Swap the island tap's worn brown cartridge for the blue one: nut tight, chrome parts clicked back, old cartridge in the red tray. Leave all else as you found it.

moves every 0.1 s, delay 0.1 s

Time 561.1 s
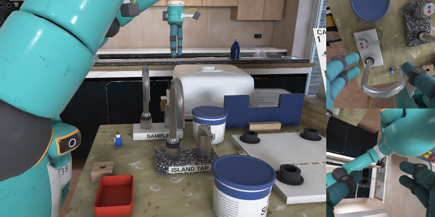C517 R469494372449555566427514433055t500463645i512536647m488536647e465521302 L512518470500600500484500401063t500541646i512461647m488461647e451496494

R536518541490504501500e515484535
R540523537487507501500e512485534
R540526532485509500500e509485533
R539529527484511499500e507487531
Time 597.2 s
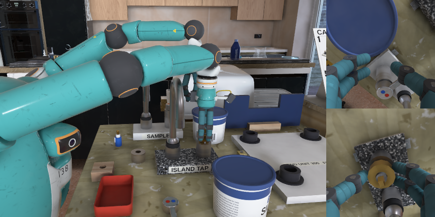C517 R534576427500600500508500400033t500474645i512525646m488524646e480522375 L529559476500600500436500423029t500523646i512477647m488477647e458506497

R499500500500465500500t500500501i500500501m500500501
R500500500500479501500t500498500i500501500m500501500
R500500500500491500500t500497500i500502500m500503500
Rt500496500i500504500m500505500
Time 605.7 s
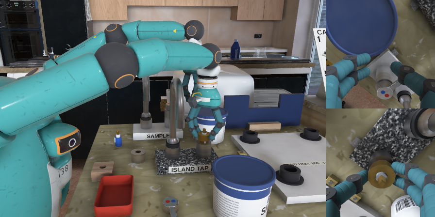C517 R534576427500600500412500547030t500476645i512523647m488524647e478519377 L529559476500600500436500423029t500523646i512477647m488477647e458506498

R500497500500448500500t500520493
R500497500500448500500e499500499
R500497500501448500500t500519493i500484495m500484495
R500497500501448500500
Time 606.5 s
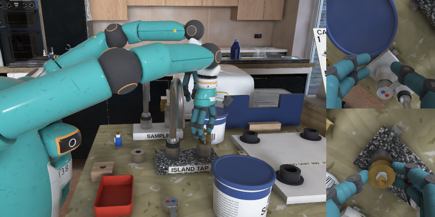C517 R534576427500600500443500418030t500476645i512523647m488524647e479521376 L529559476500600500436500423029t500523646i512477647m488477647e458506498

R499498500501448500500t500518493i500485495m500485495
R499502500500448500500
R500501500500455500500t500518494
R500500500500466500500
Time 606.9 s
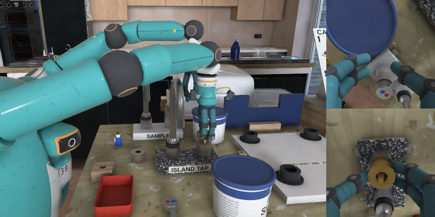C517 R534575427500600501526501403030t500476645i512523647m488524647e480522375 L529560476500600500436500423029t500523646i512477647m488477647e458507498

R499499500500479500500
hold
R500500500500498500500
hold
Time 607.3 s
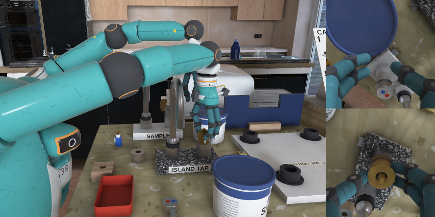C517 R533574427500600501550501413030t500476645i512523647m488523646e480523375 L529559476500600500436500423029t500523646i512477647m488477647e458506498

hold
R500493500
R499483500
R500474499500501500500 L500499494
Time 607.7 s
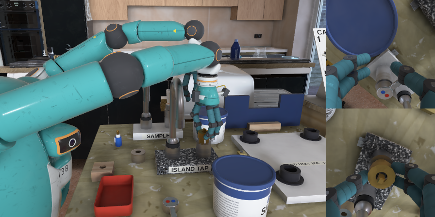C517 R534574427500600501550501413030t500476645i512523647m488523646e480522375 L529559476500600500436500423029t500523646i512477647m488477647e458507498

R501470497 L501500485
R504474487500505500500 L503500472
R508485473499510500500 L504500460
R513493459499514500500 L504500450
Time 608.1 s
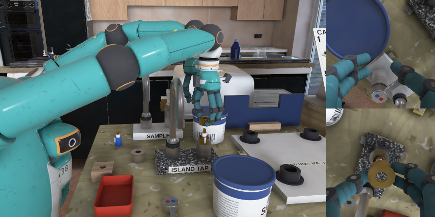C517 R535561423500600501545501411030t500476645i512523647m488523646e479518375 L529559468500600500436500423029t500523646i512477647m488477647e460507491

R516497450500517500500e505490463 L505500446
R517498445501519500500 L505499446
R517497444500520500500 L504499446
R516498446499520500500 L504504451
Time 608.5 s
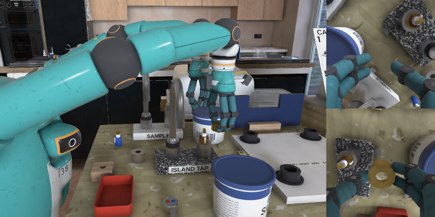C517 R542560401500600501520501402030t500476645i512523647m488523646e481515358 L532559445500600500436500423029t500523646i512477647m488477647e465509474

R516499449500519500500 L504510457
R513499458500515500500 L503515468
R509498470499511500500 L502516480
R505498484499506500500 L501511492
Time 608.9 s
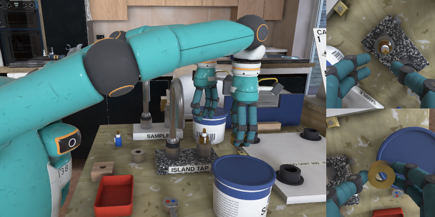C517 R548560381500600501495501400030t500476645i512523647m488523646e481516350 L533564428500600501436500424029t500523646i512477647m488477647e468514462

R502500495 L500505498
hold
R500500500
hold
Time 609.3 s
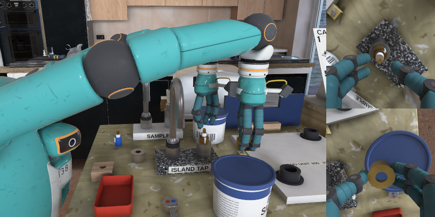C517 R549559378500600500491500400030t500476645i512523647m488523646e481516350 L533566426500600500436500423029t500523646i512477647m488477647e468515462

L500504500502500498500
L499512500505500495500t500498500i500501500m500501500e496490504
L498517500506500495500t500497499i500502499m500502499
L499519500t500493498i500505499m500505499
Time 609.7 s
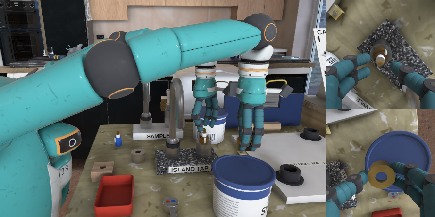C517 R549559378500600500491500400030t500476645i512523647m488523646e481516350 L533570426504600505436507424028t500523646i512477647m488477647e468513463

L500515500t500495500i500505500m500505500
L500508501t500496501
L500502501t500497501i500504501m500504501
Lt500495500i500504500m500505500
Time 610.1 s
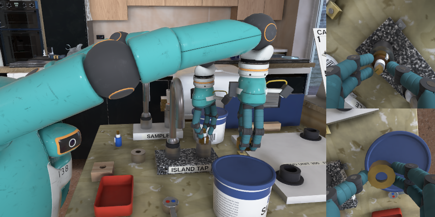C517 R549559378500600500491500400030t500476645i512523647m488523646e481516350 L533575427505600507436508424017t500517646i512483647m488483647e468513464

Lt500499500i500505500m500505500
Li500505500m500506500
Li500505500m500505500
Li500505500m500505500
Lt500497499i500502499m500502499
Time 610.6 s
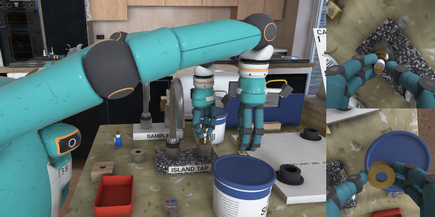C517 R549559378500600500491500400030t500476645i512523647m488523646e481516350 L533575427505600507436508424009t500515646i512488647m488489647e468513464

Lt500492497i500505498m500505498
L500500499
L499499499t500492497i500506497m500506497
L499497498t500492497i500507497m500507497
L499494499t500491497
L499492499t500491496i500508496m500508496
L499490499
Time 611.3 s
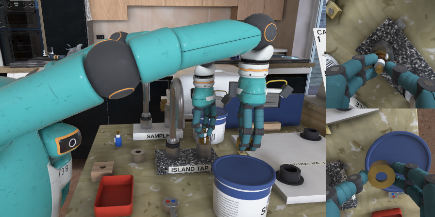C517 R549559378500600500491500400030t500476645i512523647m488523646e481516350 L533574427505600507436508424008t500513645i512488647m488489647e468513464

L500492500t500490496i500509497m500507498
L500496500t500494498i500507498m500505499
L501499501t500497499i500503499m500501500
L501502501t500504500i500495500m500492501
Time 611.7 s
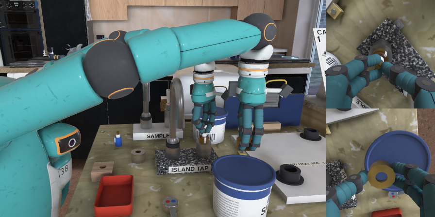C517 R549559378500600500491500400030t500476645i512523647m488523646e481516350 L533571426505600507436508424000t500509644i512493645m488496645e467512464

L501503501t500512501i500488501m500484502
Lt500513502i500486501m500483502
Lt500510501
Lt500505501
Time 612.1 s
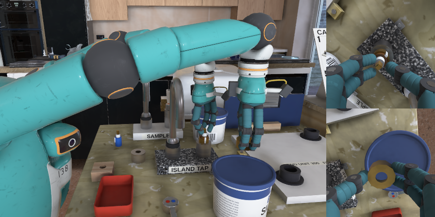C517 R549559378500600500491500400030t500476645i512523647m488523646e481516350 L533572427505600507436508424021t500520645i512481646m488481646e468513464

hold
hold
L500504500t500499500m500501500
L500508500t500494498i500504499m500505499
L500507500t500496500i500503500m500503500
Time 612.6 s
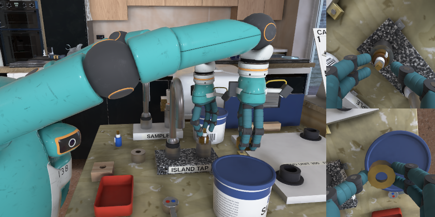C517 R549559378500600500491500400030t500476645i512523647m488523646e481516350 L533573426505600507436508424027t500522646i512478646m488478647e468513464

L500503500t500496500i500504500m500505500
Lt500497501i500503501
Lt500496500i500504500m500505500
Lt500495500i500505500m500505500
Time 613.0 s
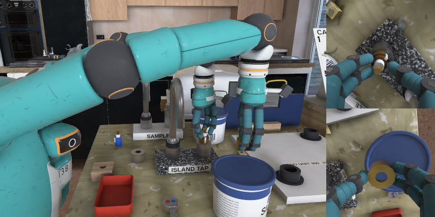C517 R549559378500600500491500400030t500476645i512523647m488523646e481516350 L533575426505600507436508424018t500518645i512482646m488483646e468514464

Lt500495500i500505500m500505500
Lt500500501i500505500m500505500
Lt500501500i500505500m500501500
Lt500493497i500504498m500505498
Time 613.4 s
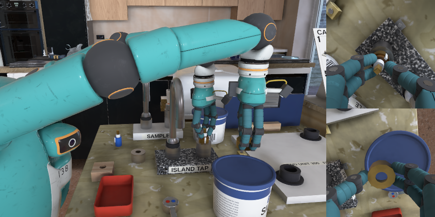C517 R549559378500600500491500400030t500476645i512523647m488523646e481516350 L533575427505600507436508424010t500514646i512487647m488488647e468514464

Lt500491497m500504498
Lt500491497i500505498m500506498
L499498499t500492497i500506498
L499496500t500492496m500507497
L500494500t500491497i500508497m500508497
L500491500t500491496m500509496
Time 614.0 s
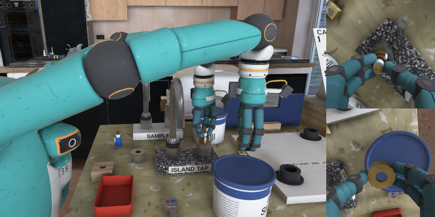C517 R549559378500600500491500400030t500476645i512523647m488523646e481516350 L533575426505600507436508424008t500512645i512486647m488487647e468514464

L499491499t500490496i500508497
L500493500m500507498
Lt500495498i500504498m500504499
L501499501t500499500i500501500m500499500
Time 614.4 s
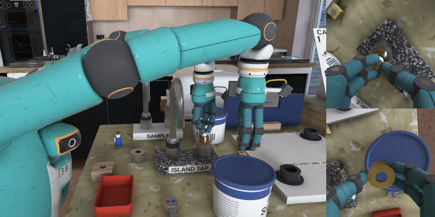C517 R549559378500600500491500400030t500476645i512523647m488523646e481516350 L533572426505600507436508424000t500508644i512491645m488494645e467513464

L501502501t500501500i500498500m500497500
L501503501t500503500i500496500m500496500
Lt500504499i500495500m500495500
Lt500504500i500495501m500495501
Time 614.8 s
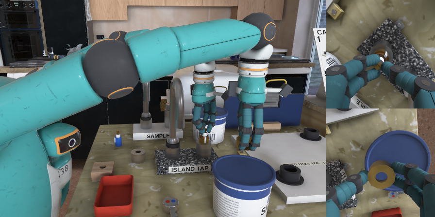C517 R548559378500600500491500400030t500476645i512523647m488523646e481516350 L533572426505600506436508424002t500510644i512490645m488492645e467513464

Lt500511501i500491501m500490501
Li500492501m500490501
Lt500508501m500492501
Li500497500
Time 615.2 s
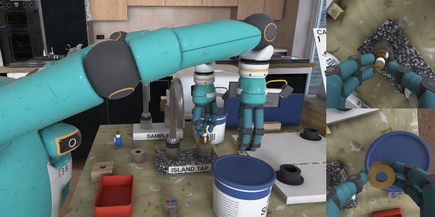C517 R549559378500600500491500400030t500476645i512523647m488523646e481516350 L533572427505600507436508424022t500520645i512481646m488481646e468513464

L500501500t500500501i500499500m500499500
L500504500t500499500
L500507500t500496500i500504500m500504500
L500506500t500494500
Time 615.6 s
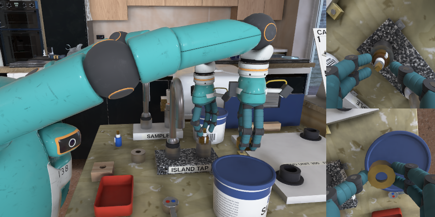C517 R549559378500600500491500400030t500476645i512523647m488523646e481516350 L533573427505600507436508424025t500521646i512479646m488479646e468514464

L500503500i500505500m500504500
Lt500495500i500505500m500504500
Lt500495500i500505500m500504500
Lt500497500i500505500m500504500
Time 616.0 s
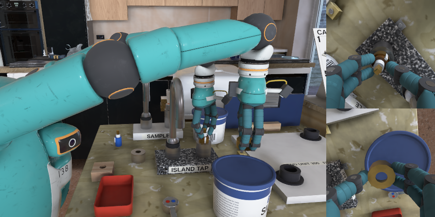C517 R549559378500600500491500400030t500476645i512523647m488523646e481516350 L533575426505600507436508424014t500515646i512485646m488484646e468514464

Lt500500499i500505500m500504500
Lt500501499i500500499m500504500
Lt500492497i500505498m500503499
Lt500479491i500514494m500513494
Lt500474487i500519491m500517491
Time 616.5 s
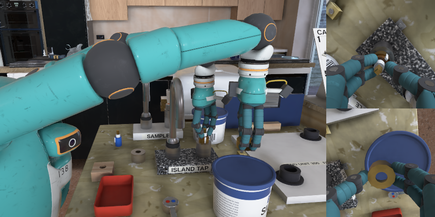C517 R549559378500600500491500400030t500476645i512523647m488523646e481516350 L533575427505600507436508424007t500512645i512487647m488487647e468514464

L499499500
L499498500i500519491
L499496500t500477487i500521490m500519490
L499493499t500475485i500523489m500522489
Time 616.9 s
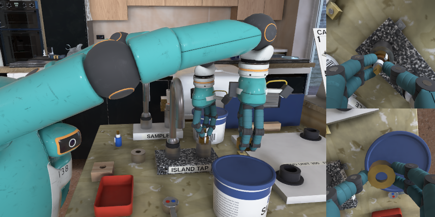C517 R549559378500600500491500400030t500476645i512523647m488523646e481516350 L533575426505600507436509424006t500510644i512487647m488487647e468514464

L499491499t500472483i500526487m500524488
L499489499t500471482i500527486m500525487
L500490500t500471481i500524488
L500493500t500477487i500518492m500517492
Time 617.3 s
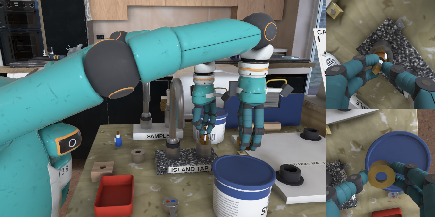C517 R549559378500600500491500400030t500476645i512523647m488523646e481516349 L533572426505600507436509424002t500509644i512490646m488490645e468513464

L500500501t500492497i500506498m500506498
L501504501t500501500i500499500m500499500
Lt500502500i500498500m500498500
Lt500503500i500497500m500497500
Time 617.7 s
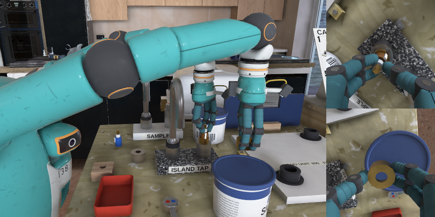C517 R548559378500600500491500400030t500476645i512523647m488523646e481516350 L533571426506600506436508424006t500511644i512488646m488488646e467513464

Lt500504500i500496500m500496500
Lt500511500i500489500m500489500
Lt500513501i500488501m500488501
Lm500490501
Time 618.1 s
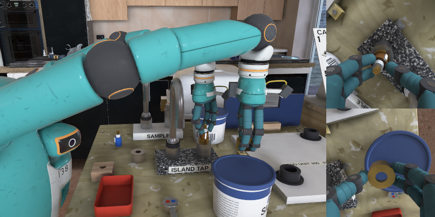C517 R549560378500600500491500400030t500476645i512523647m488523646e481516350 L533572427505600507436508424024t500521645i512480646m488480646e468513464

Lt500503501i500497501m500497501
Li500501500m500501500
L500502501498500502500m500502500
L501505502494500505500t500499500
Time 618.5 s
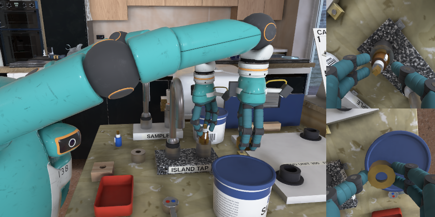C517 R548559378500600500491500400030t500476645i512523647m488523646e481516350 L533572427504600505436507424029t500524646i512477647m488477646e468514464

L502506502494500506500t500495500i500505500m500507500
Lm500504500
L500501500t500495500i500505500m500505500
Lt500495500i500505500m500505500
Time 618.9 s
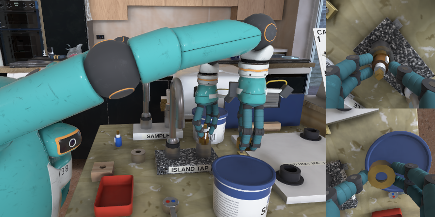C517 R549559378500600500491500400030t500476645i512523647m488523646e481516350 L533574427499600500436499424020t500519646i512482647m488482646e469517464

Lt500499500i500505500
Lt500492497i500506498m500505498
Lt500481491i500513494m500512494
Lt500474486i500518491m500517492
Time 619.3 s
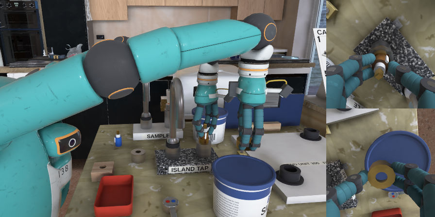C517 R549559378500600500491500400030t500476645i512523647m488523646e481516350 L533574427499600500436499423015t500517645i512485646m488486646e469517464

L499499499501500498500t500476488i500517493
L499496499503501496500t500474487i500519492m500518493
L498490498504502496500t500473486i500521491m500519492
L499481499
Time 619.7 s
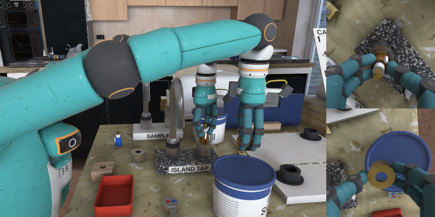C517 R549559378500600500491500400030t500476645i512523647m488523646e481516350 L533574427502600503435504424014t500516644i512485646m488486646e469516465

L499472501t500475486
L499467504t500475488i500521491
L497468510500500500500
L496467519e492483507
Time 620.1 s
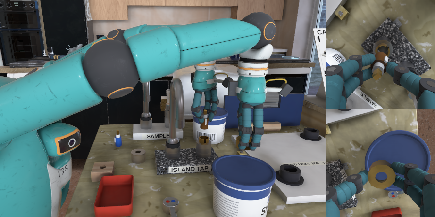C517 R548559378500600500491500400030t500476645i512523647m488523646e481516350 L533561428504600504435506425013t500516644i512485646m488485646e467511463

L494471529t500476488i500520491m500518492
L491482537t500477488
L483493535t500478489i500519492m500517493
L471498523
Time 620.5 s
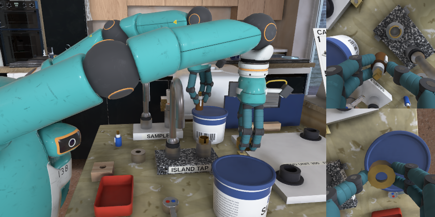C517 R549559378500600500491500400030t500476645i512523647m488523646e481516350 L528551443504600504435506425014t500516645i512484646m488485646e461502476

L459499509
L450499500e471476532
L445499494e470476524
L443500491
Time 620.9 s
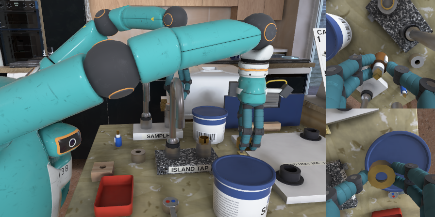C517 R549559378500600500491500400030t500476645i512523647m488523646e481516350 L507551444505600504435506424014t500516645i512484646m488485646e449492491

L446500484500499501500
L451500473
L460500461e491485483
L470500452e498487470
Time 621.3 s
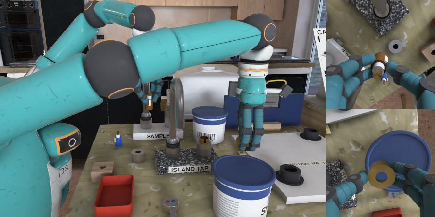C517 R549559378500600500491500400030t500476645i512523647m488523646e481516350 L488551436504600504436506424014t500516645i512484646m488485646e442487494

L478500446e504491462
L483501445e506495457
L485508446e506498456
L486517448e507502456
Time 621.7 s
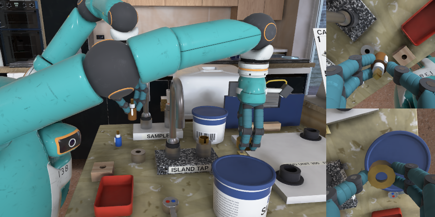C517 R549559378500600500491500400030t500476645i512523647m488523646e481516350 L478553410504600505436506424014t500516645i512484646m488485646e443482473

L487526453e508506459
L489537460e511512464
L492544468e511514468
L493545475e509514471
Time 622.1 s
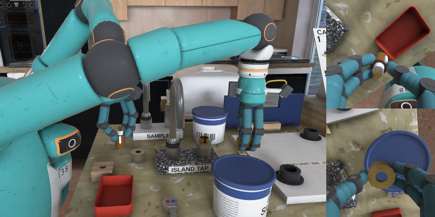C517 R549559378500600500491500400030t500476645i512523647m488523646e481516349 L473568392504600505436507424014t500516645i512484646m488485646e447487456

L494539481e508514476
L496529486e507512483
R500499500 L498516492499499500500e503506491
L499508497t500479490
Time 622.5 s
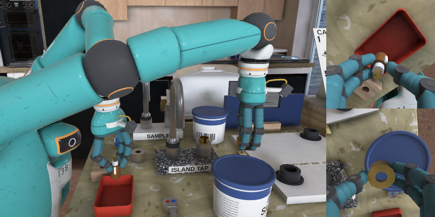C517 R549560378500600500491500400030t500476645i512523647m488523646e481516350 L471581385504600505436506423014t500516645i512484646m488485646e450492448

hold
hold
hold
L500508500
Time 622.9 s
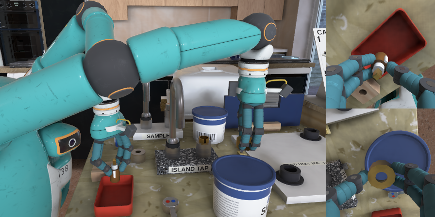C517 R549559378500600500491500400030t500476645i512523647m488523646e481516350 L471581385504600505436506423014t500516645i512485646m488485646e450492447

L500516500501500499500
L500520500
L500519499501500499500
L500515499
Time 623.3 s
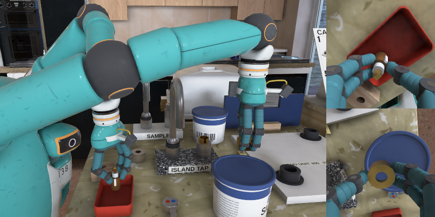C517 R549559378500600500491500400030t500476645i512523647m488523646e481516350 L471588385505600506436507423014t500516645i512485646m488485646e451494445

L499509500t500484493i500515494m500513495
L499505500t500494498i500505498m500504498
Lt500501500i500499500m500499500
Lt500502500i500498500m500498500
